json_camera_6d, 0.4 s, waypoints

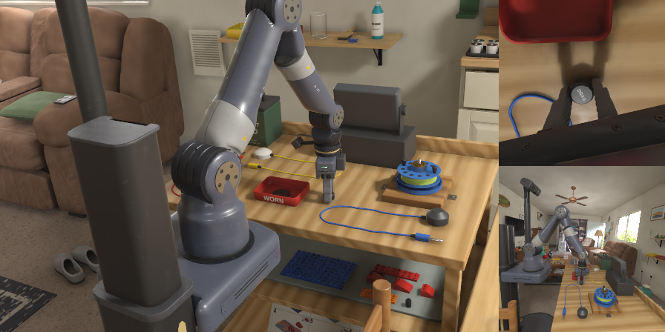R 209 75 1520, 9 90 43, 24 -43 87, 31. Base. Camera 751, -9 -90 -43
{"arm": {"position": [0.209, 0.075, 1.520], "rotation": [-0.967, -0.027, 0.255, 0.241, -0.434, 0.868], "gripper": 0.031}, "base": [0.000, 0.000, 0.000]}

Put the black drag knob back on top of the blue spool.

{"arm": {"position": [0.209, 0.056, 1.511], "rotation": [-0.969, -0.023, 0.246, 0.232, -0.433, 0.871], "gripper": 0.000}, "base": [0.000, 0.000, 0.000]}
